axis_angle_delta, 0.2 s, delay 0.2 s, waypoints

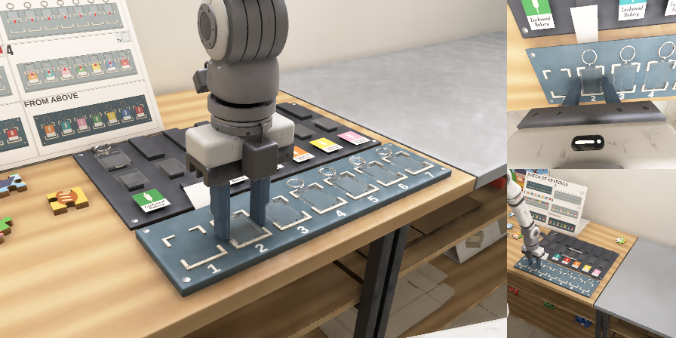R 428 98 12, 0 0 -100, 36 -93 0, 39. Camera 0 197 317, 85 -23 -47, -24 -97 2

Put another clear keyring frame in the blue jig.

position: 0.0 0.0 0.0; rotation: 0.16 0.99 -0.07 0.3; gripper: 4.6
